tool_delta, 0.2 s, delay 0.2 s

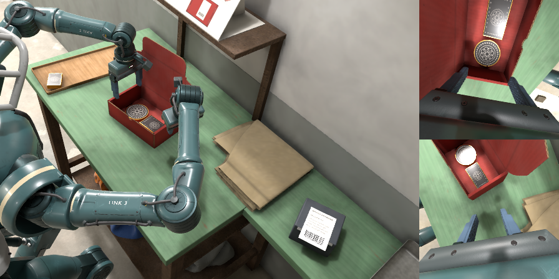R -5 829 829, -10 91 40, 86 -12 49, 50. L -189 869 1034, 0 100 1, -65 1 -76, 90. Base. Camera 1780, 8 72 68, 99 -11 0

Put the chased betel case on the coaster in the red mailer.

R501500500500500500500 L389538498499500517500 B500500500
